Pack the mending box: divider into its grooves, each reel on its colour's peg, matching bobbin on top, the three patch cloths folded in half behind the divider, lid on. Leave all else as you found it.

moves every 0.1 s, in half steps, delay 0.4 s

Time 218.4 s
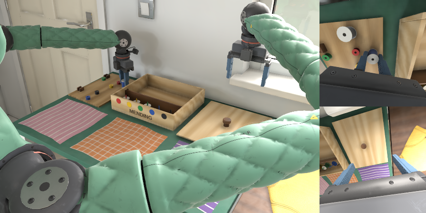C529 R574609491500600500585500447110e586572367 L456659587500600500561500421029e338589540

L498482501
L497462499
L497448499e522472500
L497436499e522470500
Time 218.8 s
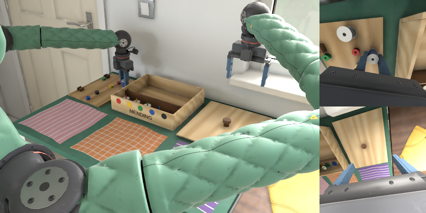C529 R574609491500600500585500447110e586572367 L456659587500600500561500421029e338589540

L499432498e523470499
L504434490
L512440478
L526458454
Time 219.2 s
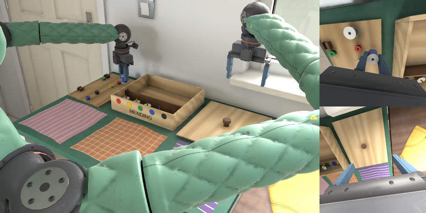C529 R574609491500600500585500447110e586572367 L456650587501600500561500421029e337586539

L538482434
L546496422e547492504
L547500422500500500500e549490503
L549500421e554494504
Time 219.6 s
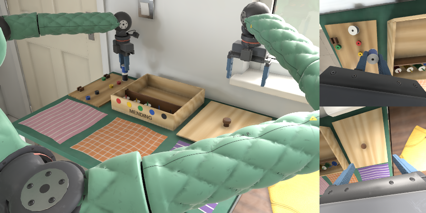C529 R574609491500600500585500447110e586573367 L459637583501600500561500421029e338580539

L547500422e555496503
L547500422e557496502
L547498420e559494501
L547500422
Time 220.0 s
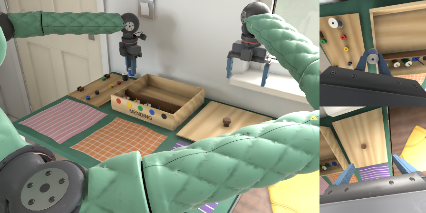C529 R574609491500600500585500447110e586572367 L468636567500600501561500421029e342577539

L547500422
L546500422
L546500422e570494497
L547500422500500500500e576490494
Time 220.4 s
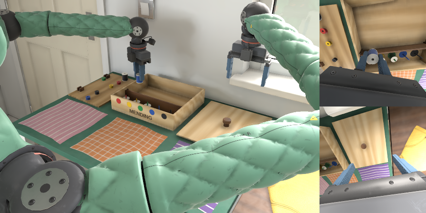C529 R574609491500600500585500447110e586572367 L479636551500600500561500421029e350575539

L546498424e573492493
L543502428e573500493
L538508434e569504493
L522522458
